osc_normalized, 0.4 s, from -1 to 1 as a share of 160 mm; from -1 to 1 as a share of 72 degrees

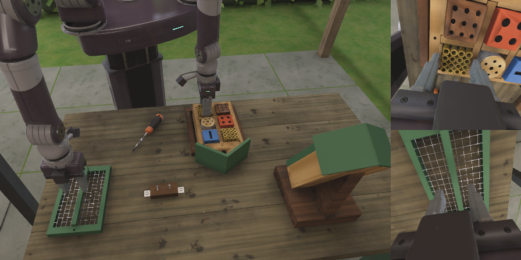R 354 -385 78, 0 -1 -100, -44 -90 1, 41. L 265 108 91, 0 0 -100, 91 -41 0, 54. Base. Camera 911 -325 763, -60 36 -71, 52 86 0

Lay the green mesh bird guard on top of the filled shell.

[-0.003, 0.006, -0.217, 0.008, 0.002, 0.007, 0.13, -0.007, -0.002, 0.201, 0.000, 0.000, 0.000, -0.16, 0.000, 0.000, 0.000]
